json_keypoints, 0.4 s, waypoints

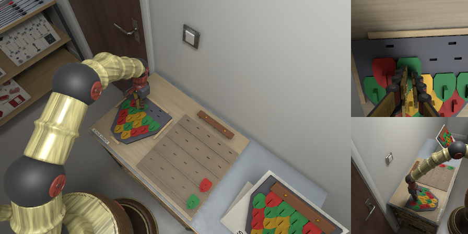R 612 275 55, -12 0 -99, 0 -100 0, 7. Base. Camera 284 -223 1042, 36 29 -89, 65 -76 2
{"arm": {"points": [626.9, 275.6, 173.6, 612.1, 288.7, 54.5, 612.2, 261.9, 54.6]}, "base": [0.0, 0.0, 0.000]}

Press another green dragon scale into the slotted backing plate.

{"arm": {"points": [629.9, 274.1, 163.1, 611.3, 283.8, 44.6, 611.4, 263.8, 44.6]}}
